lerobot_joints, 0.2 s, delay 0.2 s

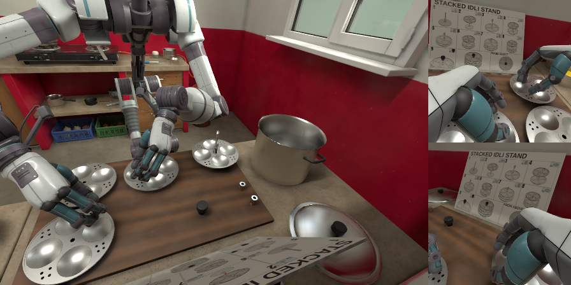R joints 81 65 -60 98 84 -37 27, 788 -310 73, 3 50 -87, 99 10 9, 30, tips 21 33 153, 33 83 155, 9 83 154. L joints 61 13 -46 110 19 -68 69, 702 -191 66, 4 -64 -77, -100 1 -6, 30, tips 21 -33 153, 33 -83 155, 9 -83 154. Torso joints 407. Base. Camera 1163 -237 480, -68 45 -58, 50 86 8
{"right_j1.pos": 81.1, "right_j2.pos": 65.3, "right_j3.pos": -59.9, "right_j4.pos": 98.0, "right_j5.pos": 84.0, "right_j6.pos": -36.7, "right_j7.pos": 26.8, "right_grip.pos": 25, "right_thumb_x.pos": 21.1, "right_thumb_y.pos": 33.0, "right_thumb_z.pos": 152.9, "right_index_x.pos": 33.2, "right_index_y.pos": 83.3, "right_index_z.pos": 154.7, "right_middle_x.pos": 8.7, "right_middle_y.pos": 83.1, "right_middle_z.pos": 154.2, "left_j1.pos": 61.4, "left_j2.pos": 12.8, "left_j3.pos": -45.8, "left_j4.pos": 109.9, "left_j5.pos": 19.5, "left_j6.pos": -67.6, "left_j7.pos": 68.9, "left_grip.pos": 25, "left_thumb_x.pos": 21.4, "left_thumb_y.pos": -33.0, "left_thumb_z.pos": 153.2, "left_index_x.pos": 33.3, "left_index_y.pos": -83.0, "left_index_z.pos": 154.9, "left_middle_x.pos": 9.0, "left_middle_y.pos": -83.1, "left_middle_z.pos": 154.4, "t1.pos": 407.1, "forward.pos": 0.0, "left.pos": 0.0, "turn_left.pos": 0.0}

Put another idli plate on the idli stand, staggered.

{"right_j1.pos": 75.8, "right_j2.pos": 64.3, "right_j3.pos": -51.9, "right_j4.pos": 81.0, "right_j5.pos": 115.4, "right_j6.pos": -40.7, "right_j7.pos": -6.3, "right_grip.pos": 25, "right_thumb_x.pos": 21.1, "right_thumb_y.pos": 33.1, "right_thumb_z.pos": 152.9, "right_index_x.pos": 33.3, "right_index_y.pos": 83.2, "right_index_z.pos": 154.8, "right_middle_x.pos": 8.6, "right_middle_y.pos": 83.7, "right_middle_z.pos": 154.2, "left_j1.pos": 69.8, "left_j2.pos": 7.4, "left_j3.pos": -48.2, "left_j4.pos": 94.1, "left_j5.pos": 24.0, "left_j6.pos": -60.3, "left_j7.pos": 61.4, "left_grip.pos": 25, "left_thumb_x.pos": 21.0, "left_thumb_y.pos": -33.1, "left_thumb_z.pos": 153.6, "left_index_x.pos": 33.3, "left_index_y.pos": -82.9, "left_index_z.pos": 155.0, "left_middle_x.pos": 9.0, "left_middle_y.pos": -83.3, "left_middle_z.pos": 154.5, "t1.pos": 407.2, "forward.pos": -0.1, "left.pos": 0.0, "turn_left.pos": 0.0}
